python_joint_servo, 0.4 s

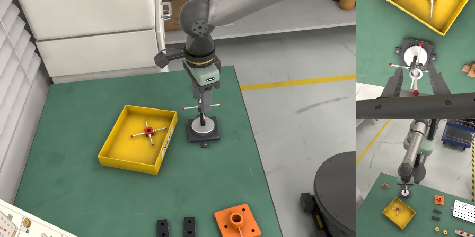R joints -24 45 -24 68 18 70 164, 667 121 111, 0 0 -100, 29 -96 0, 44. Torso joints 452. Camera 715 765 696, 2 -71 -70, -99 6 -8
arm.servo_j([-0.417, 0.794, -0.414, 1.189, 0.313, 1.215, 2.857])
arm.gripper.move(0.044)
torso.move(0.452)

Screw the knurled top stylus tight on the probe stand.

arm.servo_j([-0.417, 0.790, -0.416, 1.184, 0.313, 1.223, 2.860])
arm.gripper.move(0.084)
